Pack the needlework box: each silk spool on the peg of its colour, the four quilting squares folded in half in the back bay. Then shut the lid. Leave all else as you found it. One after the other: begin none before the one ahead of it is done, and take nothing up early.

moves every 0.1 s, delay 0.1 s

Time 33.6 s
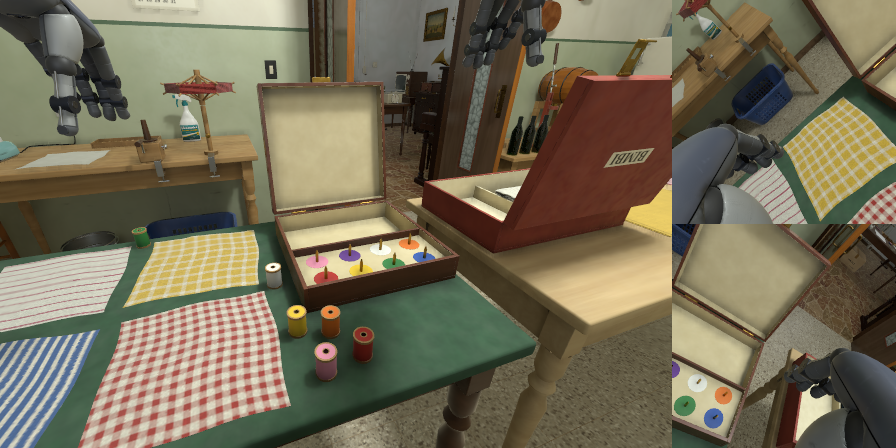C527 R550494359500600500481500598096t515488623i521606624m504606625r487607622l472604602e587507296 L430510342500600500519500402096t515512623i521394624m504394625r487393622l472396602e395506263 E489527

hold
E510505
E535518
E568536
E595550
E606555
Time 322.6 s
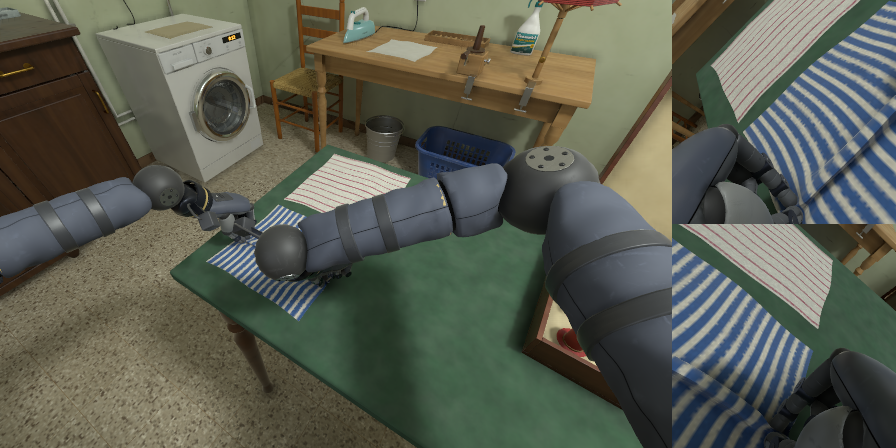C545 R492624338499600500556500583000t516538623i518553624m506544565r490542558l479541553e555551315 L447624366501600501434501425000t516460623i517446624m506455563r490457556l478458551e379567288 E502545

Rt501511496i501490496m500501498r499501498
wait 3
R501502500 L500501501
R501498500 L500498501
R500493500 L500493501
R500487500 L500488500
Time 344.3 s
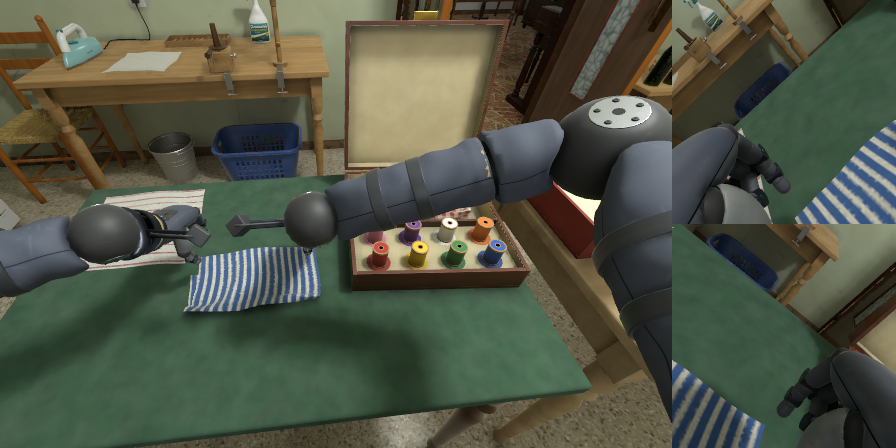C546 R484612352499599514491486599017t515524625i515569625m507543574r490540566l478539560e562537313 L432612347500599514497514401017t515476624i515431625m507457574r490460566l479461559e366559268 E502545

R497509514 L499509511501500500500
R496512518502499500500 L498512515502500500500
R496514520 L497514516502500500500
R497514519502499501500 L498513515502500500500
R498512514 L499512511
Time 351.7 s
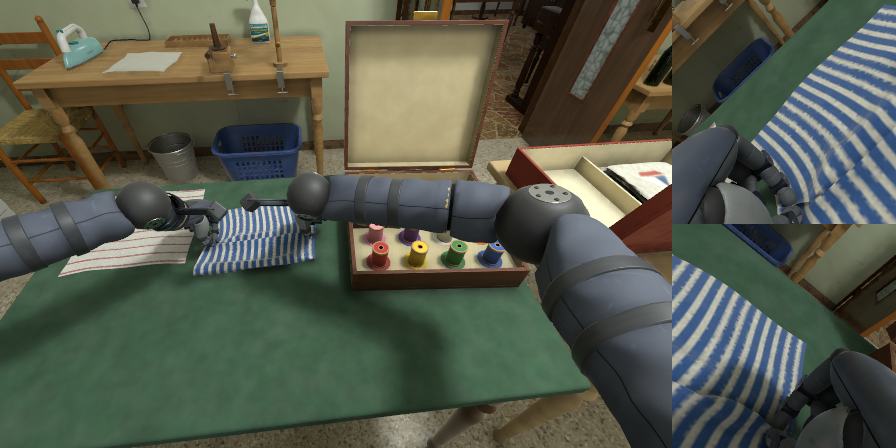C546 R483625369500600500495500600000t516540622i517554623m507544565r490541558l478541553e559563314 L430625364500600500497500400000t516461622i517446622m507457566r491460559l479461553e374564281 E502545

Rt500500501i500500501 Lt500498500i500501500m500499498
Rt500499501i500501501m500501500r500501500l501500500 Lt500499500i500499501r499498499l500499499
Rt499497501i499502501m500500502r500500502l501499502 Lt499501500i499498501m500499501r499499501l500499501
Rm500499504r500500503l501499503 Lt499502501i499497501m500500503r500500502l500500502
Ri499503501m500499504r500499504l500499503 Lt499503501i499497501m500500504r500501503l500501503
Rt499497501m500500504l500499503 Lm500501504r500501503l501501503
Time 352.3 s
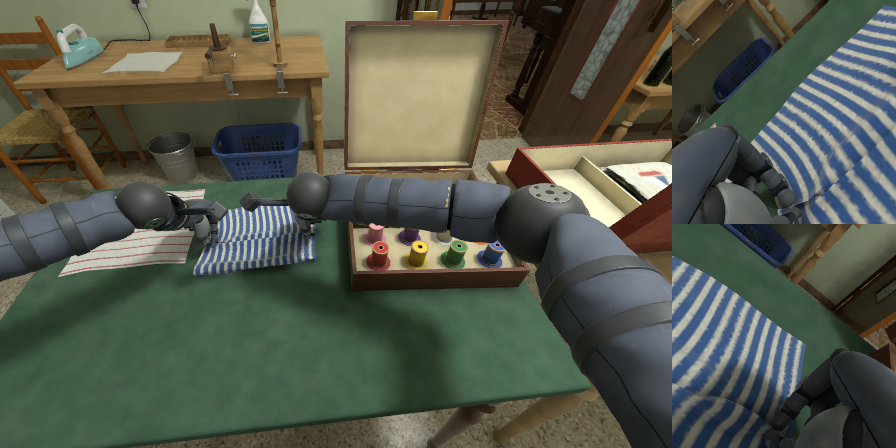C546 R483624369500600500495500600000t515539623i516555624m507544566r490541559l479541554e559563314 L430624364500600500497501400000t516462623i516445624m507456566r490458558l478459553e374564281 E502545

Rt500497501m499500503r500500503 Li499497501r500500503
Rt500496501m499500503l500499502 Lt499504501m499500503r500500503l501500502
Ri499504501r500500502 Ll500500502
Rt500495501i499505501m500500502l500500501 Lt499500500i500500501
R500501500t500491502i499509502m500500502r499500502l500500502 L499502500t500495499i500504499m500500499r500500499l500500499
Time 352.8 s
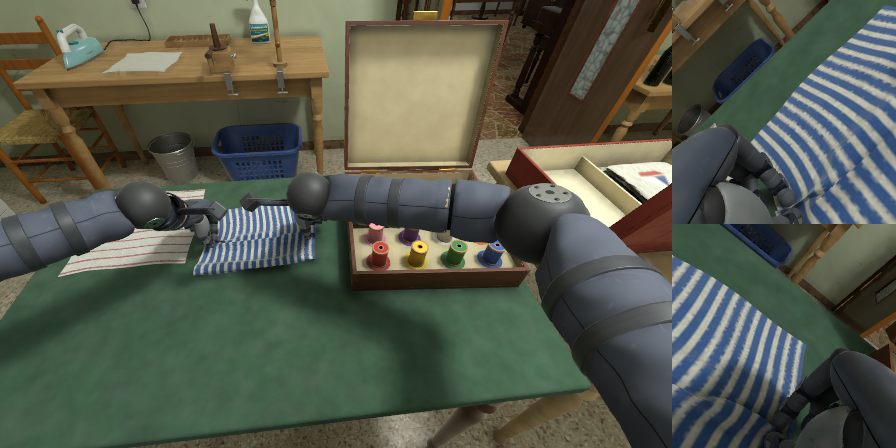C546 R483624369500600500495500600000t515538623i516556624m506543571r491541563l478539557e559563314 L430624364500600501497501400000t516462623i516445624m506456571r490459563l479460557e374564281 E502545

R500499501499500499500t500487502i499513502m500500502 L499501500t501491497i502508497m500500497r500500497l500500498
R500497501t500487501i499513501m500500502r500500502 Li501508497
R500497501499500500500t499491500i499510500l501500501 L500501500m500500497r500500497l501499498
R500498501t500496500r500499501 Li501508497m500500497r500499497l501499498
R500499503t500499500i500501500 Ll500499498
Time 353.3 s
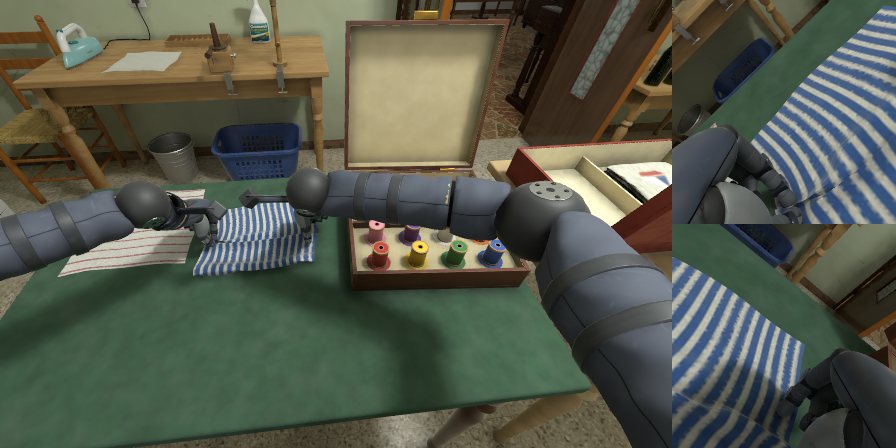C546 R483623369500600499495501600020t515523624i515571625m506544574r490541566l479539559e558562314 L430624364500600500497500400000t516461623i517446624m506456567r490459559l479459554e374563281 E502545

R499500503 Lm500500497r500499498l500500498
R499500502 Lr499499498l500499498
R499500502 Lm500499498
R499501502
R499503501
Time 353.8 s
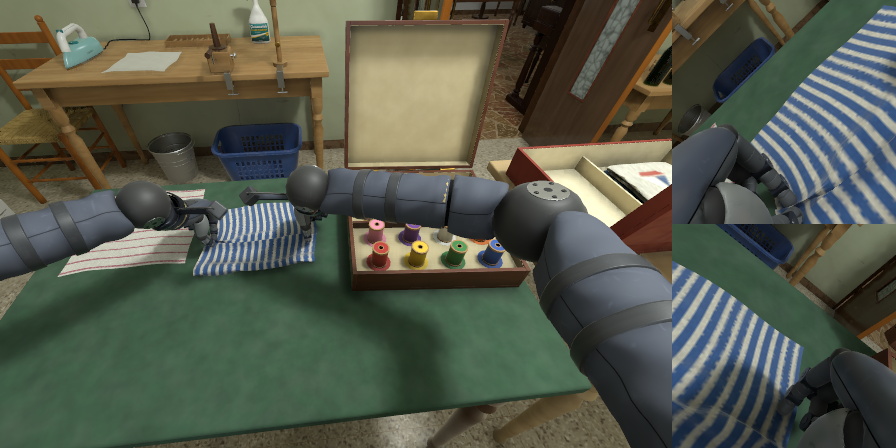C546 R483623371500600499495501600020t515523624i515571626m506544574r490540566l479539559e557562314 L430624364500600500497500400000t516461623i517446624m506455563r490457556l478458551e374563281 E502545

R500505500 Lm500500499
R500505500
hold
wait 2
Rt500505500i500495500
hold
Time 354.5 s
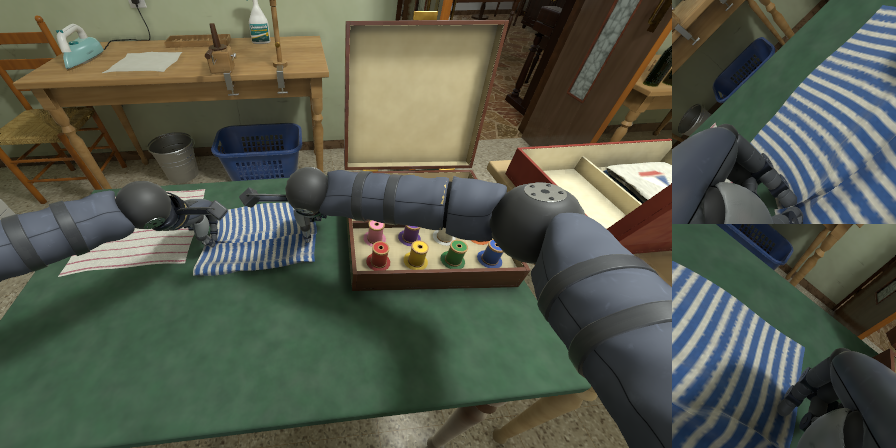C546 R482624371500600500495500600020t515523624i515571625m506544574r490540566l479539559e557562314 L430624364500600500497500400000t516461623i517446624m506455563r490457556l478458551e374564281 E502545

Rt500506500
Rt500505500i500494500
Ri500493500
R501505499t501509497i502488497m500500499r500500499l500500499
Rt502519494i504478493m500500497r500500497l500500497
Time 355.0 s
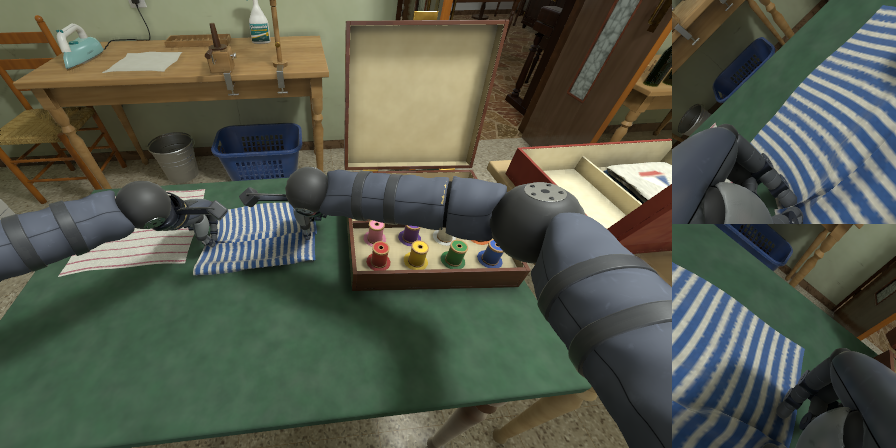C546 R482624371500600500495500600010t515530624i515567626m506543574r490540566l479539559e557562314 L430624364500600500497500400000t516461623i517446624m506455563r490457556l478458551e374564281 E502545

Rt502520493i504478492
Rm500500497r500500497l501500497
Rt501509497i501490497m500500497r500500497
Rt500506498i500493498m500500497l501501498
Rt500503500i500496499m500500497r500500497l500501498
